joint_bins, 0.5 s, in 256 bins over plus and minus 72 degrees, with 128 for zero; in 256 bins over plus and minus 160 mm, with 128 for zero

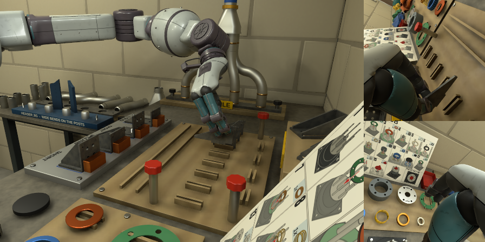R joints 137 34 -72 100 71 -97 63, 774 -60 322, 0 0 -100, 100 -1 0, 119, tips 21 -14 152, 30 130 154, 6 130 155. L joints -39 107 69 85 128 -45 -83, 824 516 75, 47 9 -88, -33 94 -8, 0, tips 21 -50 153, 29 -68 154, 6 -67 155. Torso joints 323. Base. Camera 1164 32 295, -66 68 -33, 71 70 2

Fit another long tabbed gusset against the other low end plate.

128 128 128 128 128 128 128 255 128 128 128 128 128 128 128 128 128 136 114 126 144 119 124 135 0 128 128 128 128 128 128 128 128 128 128 128 128 128
